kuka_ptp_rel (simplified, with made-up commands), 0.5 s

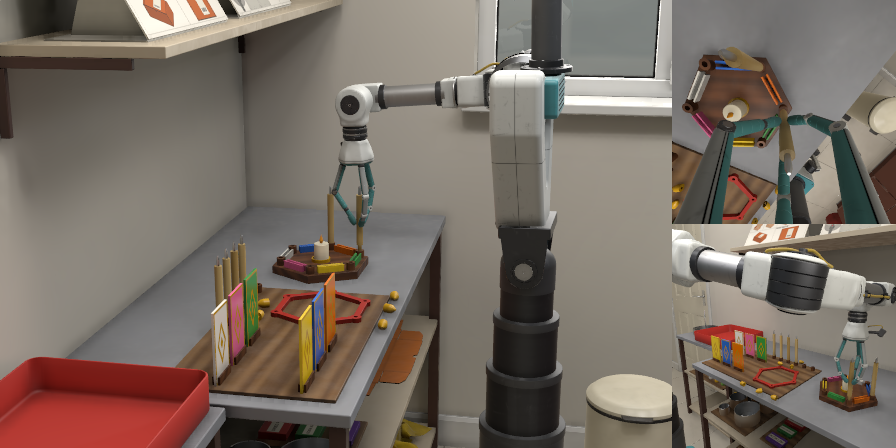R joints 49 76 -51 80 -99 87 -4, 471 -537 114, -4 -1 -100, -100 -9 4, 11, tips 0 -11 200, 11 6 200, -11 6 201. Torso joints 361. Base. Camera -195 1854 793, 28 -92 -27, -96 -29 -1

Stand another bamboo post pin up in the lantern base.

PTP_REL {A1 -0.89, A2 -0.47, A3 -0.36, A4 -0.61, A5 -0.23, A6 -1.33, A7 -0.16}
GRIP(0.0)
